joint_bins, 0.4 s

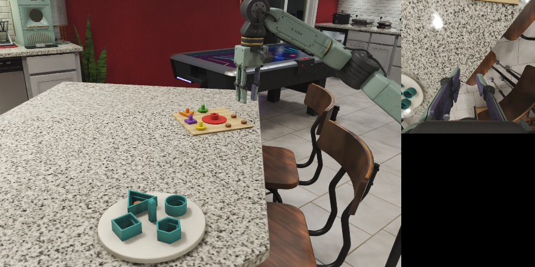R joints 71 119 -79 53 -71 115 -109, 670 -376 221, 0 -1 -100, -99 -13 0, 34. Torso joints 619. Base. Camera 1157 529 514, -32 -87 -38, -94 34 2

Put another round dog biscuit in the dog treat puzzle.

129 129 129 131 129 128 130 73 128 140 86 93
